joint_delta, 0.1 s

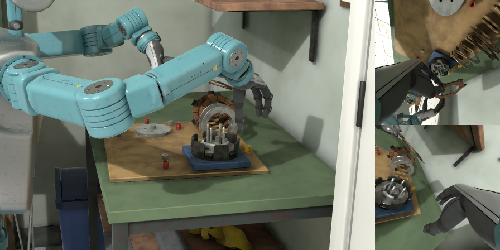R joints 116 80 -82 91 104 -62 -17, 585 -437 157, 15 7 -99, 88 44 17, 70, tips 15 4 124, 21 89 125, 4 89 125. L joints 108 2 -72 94 67 -63 -110, 558 -185 207, 75 -65 -14, 41 29 86, 0, tips 15 -40 124, 17 -53 125, 6 -45 63. Torso joints 138. Base. Camera -154 -1614 561, 42 86 -29, 90 -44 1

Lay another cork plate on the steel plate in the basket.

R500500500500500500500501t500499500i500500500m500500500 L497483468489479526427500t502490497i501509497m500500500 B500500500
